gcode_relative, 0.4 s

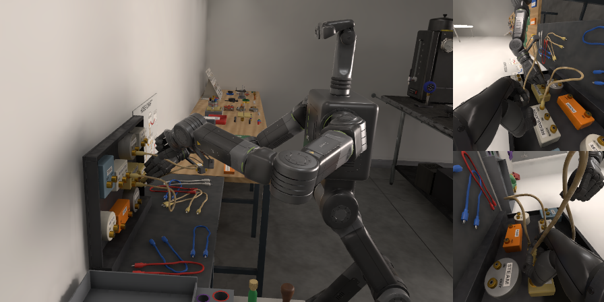R 619 52 986, 72 23 -65, -1 94 33, 0, tips 18 41 102, 20 52 105, 7 45 63, -10 43 56, -22 42 51. L 557 198 1117, 76 -14 -64, 17 99 -1, 5, tips 18 -32 106, 18 -62 108, 7 -43 74, -10 -40 66, -22 -39 60. Base. Camera 326 1339 1513, 2 -96 -29, -100 -3 4

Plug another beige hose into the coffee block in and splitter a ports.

T1 G91 G1 X-5.8 Y2.4 Z0.7 A0.1 B0.8 C-0.8 S0.0
T2 G91 G1 X1.9 Y0.0 Z-1.0 A0.0 B0.1 C0.0 S5.6
